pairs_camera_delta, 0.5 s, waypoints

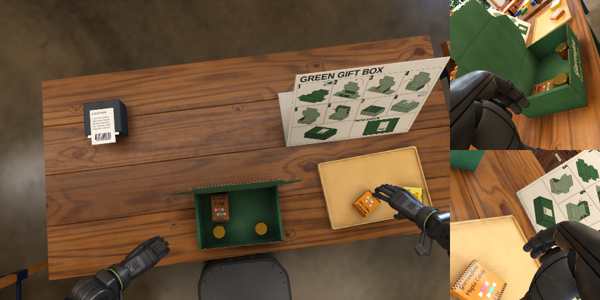R 473 161 930, 0 16 99, -65 -75 12, 74, tips 12 -4 104, 17 83 105, 3 82 105, -11 83 103, -23 82 89. L -189 290 875, 15 5 99, -80 60 9, 52, tips 12 -7 105, 18 -72 105, 4 -72 105, -11 -72 102, -23 -74 92. Base. Camera 1851, 0 -16 -99

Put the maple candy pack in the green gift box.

R: position x=-15 y=+16 z=+90 rotation rx=+0.0 ry=-0.2 rz=-2.7 grip=-1 thumb thumb_x=+0 thumb_y=+0 thumb_z=+0 index index_x=+0 index_y=+0 index_z=+0 middle middle_x=+0 middle_y=+0 middle_z=+0 ring ring_x=+0 ring_y=+0 ring_z=+0 little little_x=+0 little_y=+1 little_z=+0 | L: position x=+0 y=+0 z=+0 grip=+1 thumb thumb_x=+0 thumb_y=+0 thumb_z=+0 index index_x=+0 index_y=+0 index_z=+0 middle middle_x=+0 middle_y=+0 middle_z=+0 ring ring_x=+0 ring_y=+0 ring_z=+0 little little_x=+0 little_y=+1 little_z=+0
